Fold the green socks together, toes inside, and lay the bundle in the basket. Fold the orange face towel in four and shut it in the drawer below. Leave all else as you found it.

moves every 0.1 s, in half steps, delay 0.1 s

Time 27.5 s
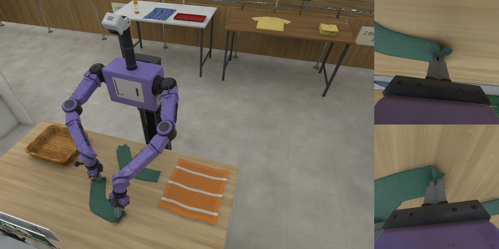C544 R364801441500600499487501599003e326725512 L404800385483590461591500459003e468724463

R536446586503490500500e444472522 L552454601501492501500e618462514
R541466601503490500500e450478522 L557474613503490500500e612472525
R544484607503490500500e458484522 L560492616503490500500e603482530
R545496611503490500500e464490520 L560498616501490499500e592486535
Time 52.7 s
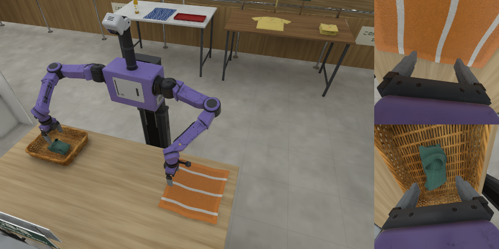C544 R284777502500600500530500595090e281706584 L474793437500600500470500405094e529710494

L500568500
L500562500
L499540501
L494520503
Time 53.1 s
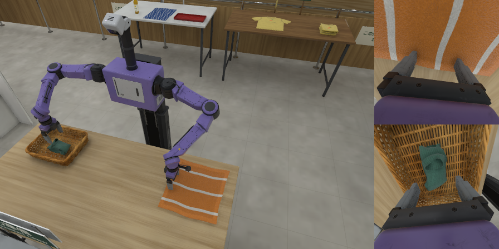C544 R284777502500600500530500595090e281706584 L474804436500600500470500405094e527712491

L473508509
L448508515
L418508521
L401508525
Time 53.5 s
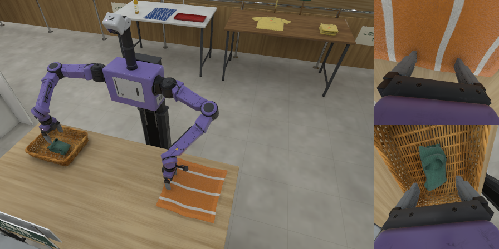C544 R284777502500600500530500595090e281706584 L469804438500600500470500405094e526713489

L385508529
L378508533e447520448
L374508534e436526445
L371508534
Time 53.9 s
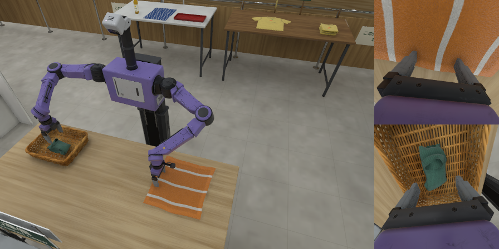C544 R284777502500600500530500595090e281706584 L451804443501600500470500405094e518715482

L371508534
L371508534
L371508534e409522451
L371508534e403524456
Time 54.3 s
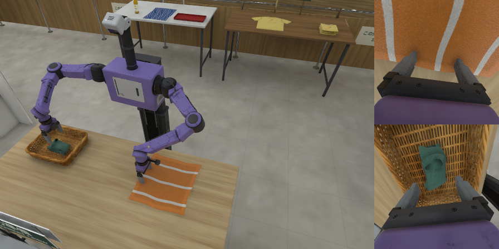C544 R284777502500600500530500595090e281706584 L429804449501600500470500405094e505718472

L371508534e397524462
L371508534e394520467
L371508534e389520474
L371508534e385518481
